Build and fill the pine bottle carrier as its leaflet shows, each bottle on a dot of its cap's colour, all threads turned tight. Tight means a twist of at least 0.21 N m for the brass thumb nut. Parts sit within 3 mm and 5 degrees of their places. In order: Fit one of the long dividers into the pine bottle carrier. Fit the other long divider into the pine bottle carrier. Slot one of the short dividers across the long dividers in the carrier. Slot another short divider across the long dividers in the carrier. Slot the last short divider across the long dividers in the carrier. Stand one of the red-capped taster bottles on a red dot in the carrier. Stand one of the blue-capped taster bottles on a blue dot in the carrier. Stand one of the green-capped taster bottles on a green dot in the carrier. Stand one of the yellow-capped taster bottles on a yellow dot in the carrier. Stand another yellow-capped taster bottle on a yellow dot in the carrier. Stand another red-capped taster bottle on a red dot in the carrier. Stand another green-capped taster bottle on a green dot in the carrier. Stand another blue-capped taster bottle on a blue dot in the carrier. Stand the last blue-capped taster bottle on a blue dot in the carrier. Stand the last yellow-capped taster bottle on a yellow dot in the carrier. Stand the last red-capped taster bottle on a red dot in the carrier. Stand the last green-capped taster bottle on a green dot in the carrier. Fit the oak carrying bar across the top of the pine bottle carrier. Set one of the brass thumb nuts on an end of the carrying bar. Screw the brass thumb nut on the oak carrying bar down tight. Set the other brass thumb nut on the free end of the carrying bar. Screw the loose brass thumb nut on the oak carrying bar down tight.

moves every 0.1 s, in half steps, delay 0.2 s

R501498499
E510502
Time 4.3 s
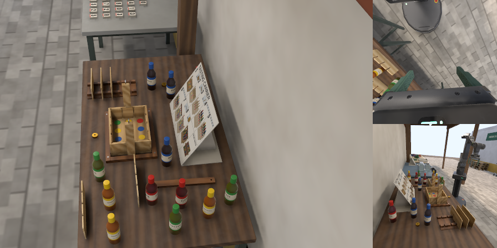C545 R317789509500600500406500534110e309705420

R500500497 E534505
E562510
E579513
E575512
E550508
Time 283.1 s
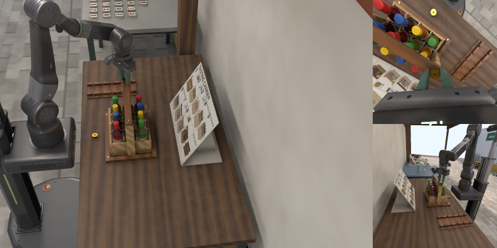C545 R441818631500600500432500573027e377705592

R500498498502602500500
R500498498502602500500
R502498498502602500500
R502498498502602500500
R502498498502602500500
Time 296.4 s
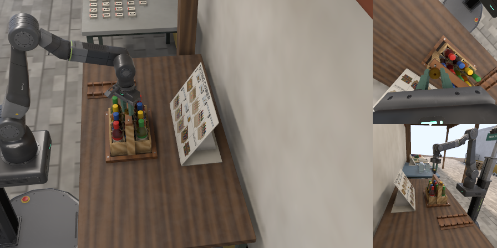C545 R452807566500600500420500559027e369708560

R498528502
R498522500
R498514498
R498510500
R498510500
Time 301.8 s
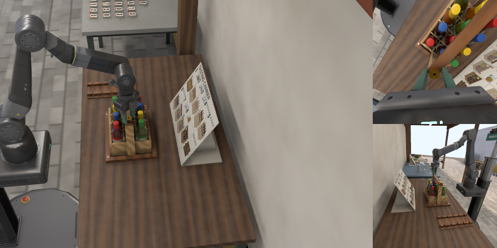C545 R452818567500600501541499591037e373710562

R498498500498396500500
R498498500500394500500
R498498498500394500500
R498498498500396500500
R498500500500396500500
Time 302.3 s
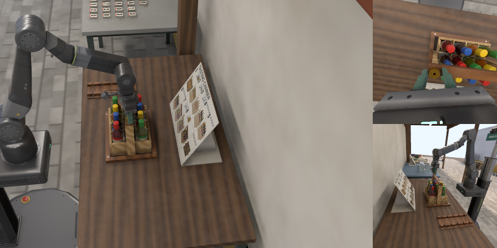C545 R452818567500600501445500583037e373710562

R498500500500396498500
R498498500500396498500
R496498500498396500500
R498498500498394500500
R498498500500394498500
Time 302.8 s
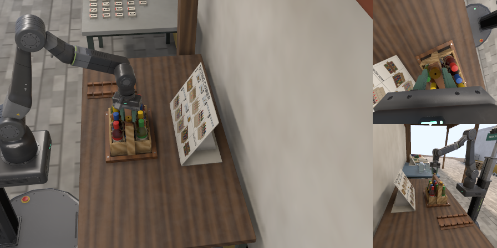C545 R452818567500600501400500508037e373710562

R498498500500396498500
R498498500500396500500
R498500500500396500500
R498500500500402500500
R498498500500440500500
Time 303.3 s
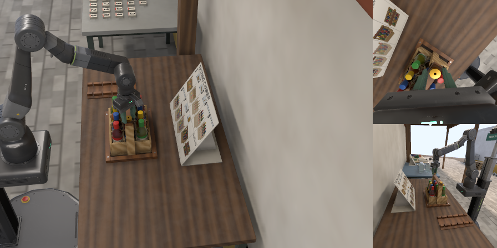C545 R452817567500600500448500414037e373710562

R498498500500480500500
hold
hold
R498498498500500498463
hold
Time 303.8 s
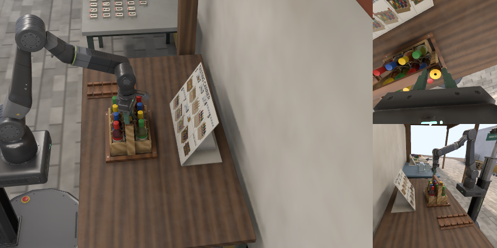C545 R452818567500600500483500401037e373710562

hold
hold
hold
hold
R498500502500508500500
R498500502500546500500
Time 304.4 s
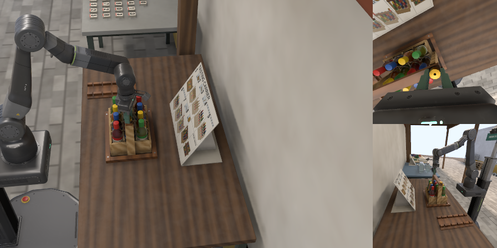C545 R452817567501600500483500401027e373710562

R498500502500584500500
R498500502502602500500
R498500502502606500500
R498500502502606500500
R498500502502606500500
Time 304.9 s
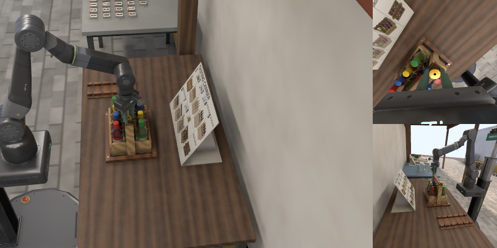C545 R452817567501600500428500431027e373710562

R498500502502606500500
R498500502502604500500
R498500502502604500500
R500500502502606500500
R500500502502606500500
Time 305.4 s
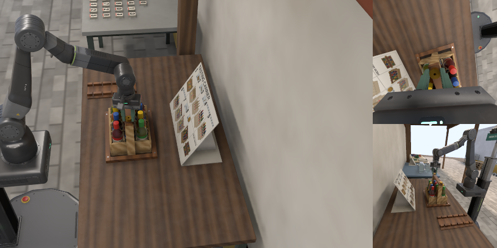C545 R452818567500600500403500524027e373710562

R500500502502606500500
R500500502502606500500
R500500502502604500500
R500500502502604500500
R500500502502606498500
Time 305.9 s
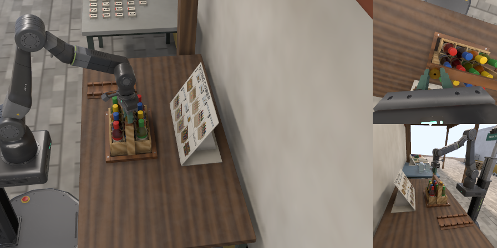C545 R452818567500600500460500591027e373710562

R500500502502606498500
R500500502502604500500
R500500500502604500500
R500500500502606498500
R500500500502606498500
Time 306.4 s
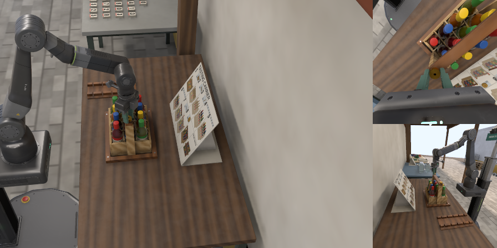C545 R452818567500600500555500583027e373710562

R500500500502604498500
R500500500500604500500
R500500500500606500500
R498500500500606498500
R498500500500604498500
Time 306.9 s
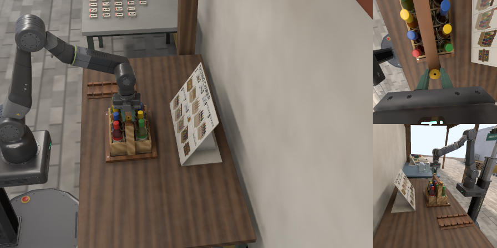C545 R452818567500600500600500498027e374710562

R498500500500604500500
R498500500500598500500
R498500500500560500500
R498500500500520500500
hold
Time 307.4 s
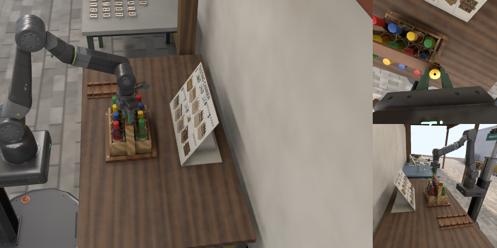C545 R452818567500600500548500413027e373710562

hold
R498500500500500500511
hold
hold
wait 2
R498498500
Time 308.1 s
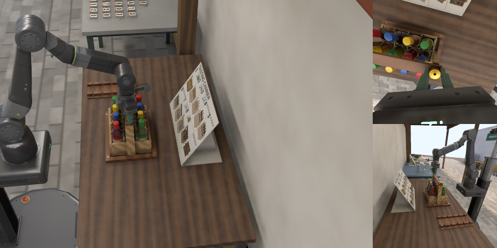C545 R452818567500600500545500411038e373710562

R498498500500492500500
R498498500500454498500
R498498500500414498500
R498498500500396500500
R498498500500394500500
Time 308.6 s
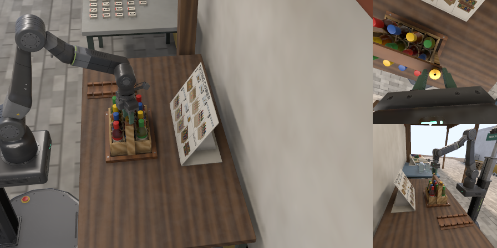C545 R452818567501600500566500424038e373710562

R498498500500394500500
R498498500500392500500
R498498500500392500500
R498500498500394500500
R498500498500394498500
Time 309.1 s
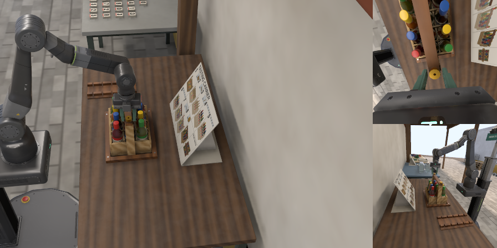C545 R452818567500600500596500527038e373710562

R498498500500392498500
R498498500498392500500
R498498500498394500500
R498498500500394500500
R498498500500394500500
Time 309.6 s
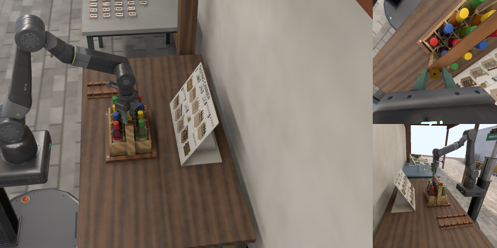C545 R452818567500600500536500593038e373710562

R498500500500394500500
R498500500500392500500
R498498500500392500500
R498498500500394498500
R498498500500394498500
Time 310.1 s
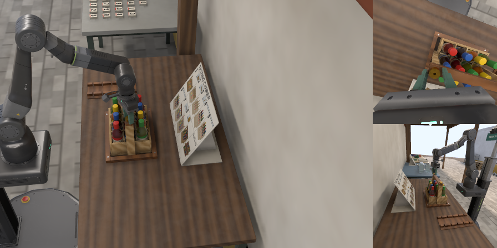C545 R452818567500600500439500579038e373710562

R496498498498392500500
R498498498498392500500
R498500500500394500500
R498500500500394498500
R498498500500394498500
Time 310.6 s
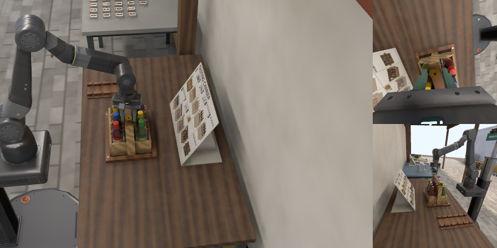C545 R452818567500600500402500479038e373710562

R498498500500392500500
R498498500500392500500
R498498500500394500500
R498498500500402498500
R498500500500438498500
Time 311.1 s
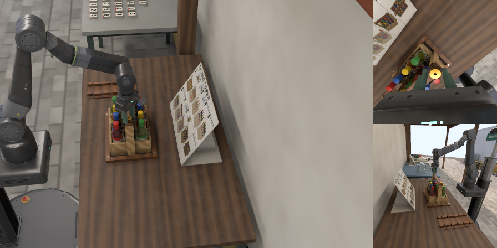C545 R452817567500600500468500405038e373710562

hold
hold
R498498500500500500500
hold
R498498498500500500463
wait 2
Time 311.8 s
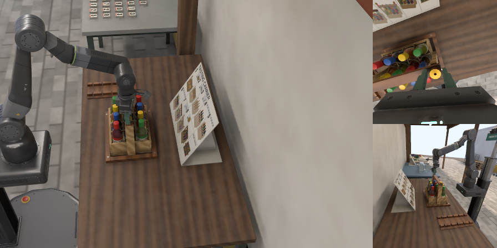C545 R452818567500600500495500400038e373710562

hold
R498500500500508500500
R498500500500546500500
R498500500500586500500
R498500502500604500500
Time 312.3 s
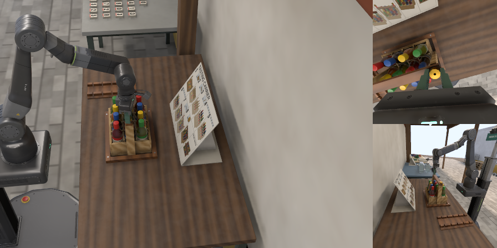C545 R452818567500600500487500401027e373710562

R498500502500606500500
R498500502502606500500
R498500502502608500500
R498500502500608500500
R498500502502606500500
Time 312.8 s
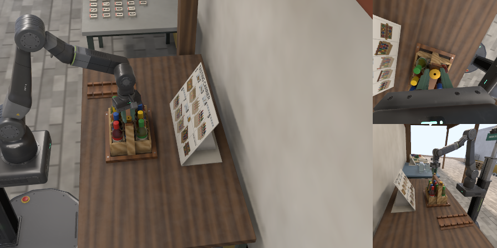C545 R452818567500600500406500466027e373710562

R498500502502606500500
R498500502502608500500
R498500502502608500500
R500500502502606500500
R500500502502606500500
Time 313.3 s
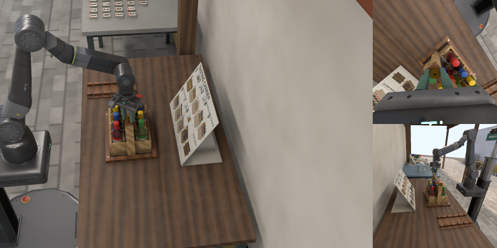C545 R452818567501600500416500554027e373710562

R500500502502608500500
R500500502502608500500
R500500502502606500500
R500500500502606500500
R500500500502608500500
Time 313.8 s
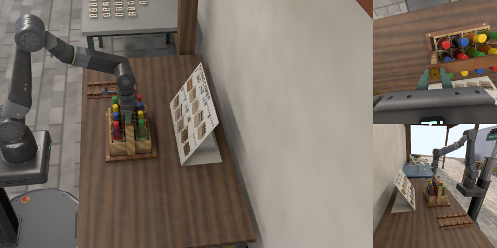C545 R452818567500600499513500599027e373710562

R500500500502608500500
R500500500502606498500
R500500500502606498500
R500500500502608498500
R500500500500608498500
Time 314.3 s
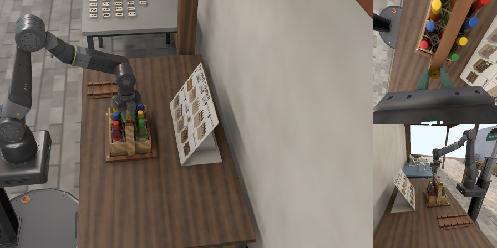C545 R452818567500600500592500540027e373710562

R498500500500606500500
R498500500500606500500
R498500500500608500500
R498500500500608500500
R498500500500600500500
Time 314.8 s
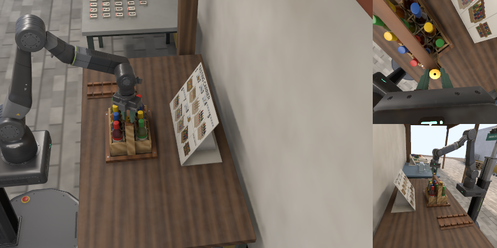C545 R452818567500600500581500442027e373710562

R498500500500560500500
R498500500500520500500
hold
hold
R498498500500500500511
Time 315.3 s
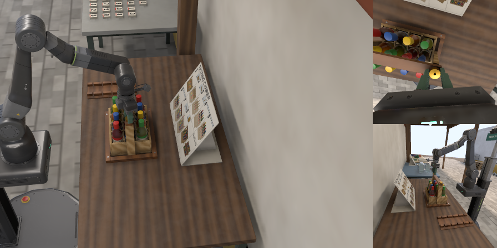C545 R452818567500600500546500411027e373710562

hold
hold
hold
R498500500500492500500
R498500500500454498500
R498498500500414498500
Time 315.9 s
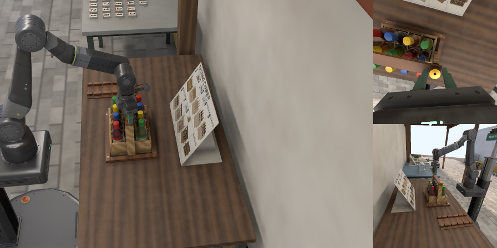C545 R452818567500600500548500412038e373710562

R498498500500396500500
R498498500500394500500
R498500500500394500500
R496498498500392500500
R498498498500392500500
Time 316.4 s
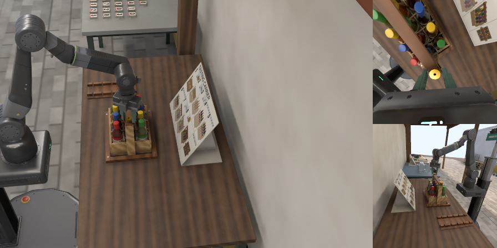C545 R452818567500600500599500486038e373710562

R498498500500394500500
R498500500500394500500
R498500500500392498500
R498498500500392498500
R498498500498394500500
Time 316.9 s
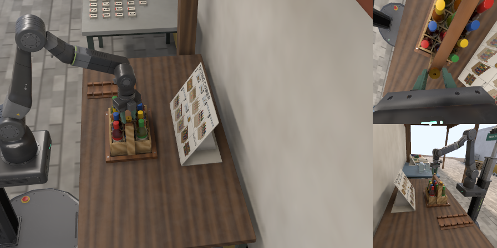C545 R452818567500600501563499578038e373710562

R498498500498394500500
R498498500500394500500
R498498500500392500500
R498500500500392500500
R498500500500394500500
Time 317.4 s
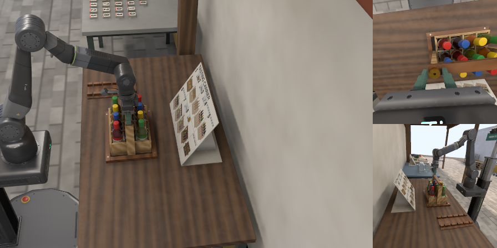C545 R452818567500600500466500594038e373710562

R498498498500394498500
R498498498500392498500
R496498500498392500500
R498500500498394500500
R498500500500394500500
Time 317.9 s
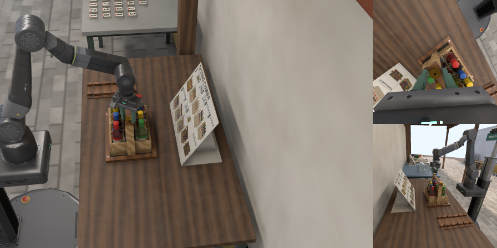C545 R452818567500600500402500519038e373710562

R498498500500394500500
R498498500500394498500
R498498500500392498500
R498498500500392500500
R498498500500394500500
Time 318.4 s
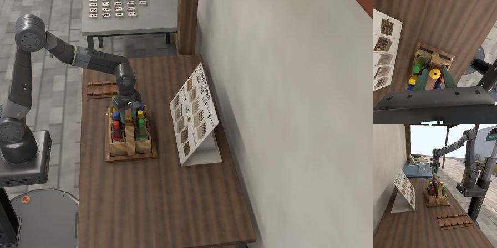C545 R452818567500600500433501426038e373710562

R498500500500402500500
R498500498500438500500
hold
R498498500
R496498500500500498500
